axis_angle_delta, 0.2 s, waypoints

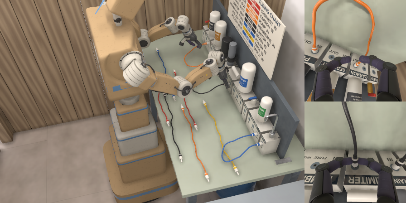R 555 -136 63, 33 -3 -94, 9 100 0, 9, tips 0 -13 129, 0 12 130. L 503 203 102, 42 6 -90, -43 89 -14, 17, tips 0 17 130, 0 -17 131. Base. Camera -135 -1323 1428, 14 66 -74, 96 -28 -7

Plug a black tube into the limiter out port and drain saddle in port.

right position: 0.9 -0.1 0.0; rotation: 0.69 -0.28 -0.67 0.1; gripper: 0.0; thumb: 0.0 1.2 -0.7; index: 0.0 -2.0 -1.3
left position: 0.0 0.0 0.0; thumb: 0.0 0.0 0.0; index: 0.0 0.0 0.0
